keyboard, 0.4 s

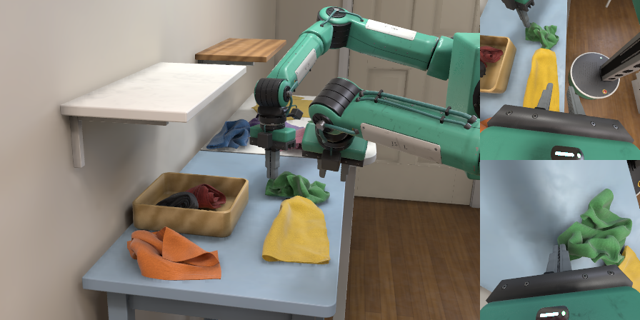R 89 484 1393, 3 100 -4, 80 -4 -60, 2. L 185 361 1048, 12 76 63, 95 9 -29, 30. Base. Camera 1328, 0 31 95, 100 -1 0

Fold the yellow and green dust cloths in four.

R> d14 r39 w18 i1 q3 j1 x1
